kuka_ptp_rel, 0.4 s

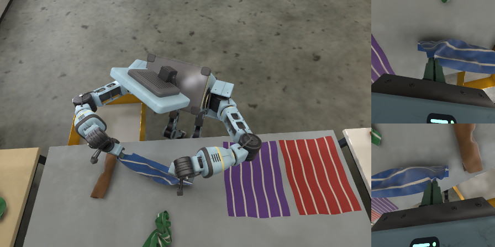R joints 139 32 -78 88 108 -102 62, 536 -137 1021, 0 16 -99, -2 -99 -16, 2. L joints 147 39 -89 91 114 -98 55, 533 186 1019, -1 -15 -99, 0 -99 15, 2. Torso joints 297. Base. Camera 707 327 2000, -41 -20 -89, -34 94 -5

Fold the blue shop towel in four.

R: PTP_REL {A1 -2.46, A2 -2.46, A3 -1.23, A4 -6.49, A5 -3.58, A6 1.22, A7 -5.18}
R: GRIP(0.2)
L: PTP_REL {A1 -3.32, A2 -2.73, A3 -0.76, A4 -6.38, A5 -3.06, A6 1.36, A7 -4.52}
L: GRIP(0.0)
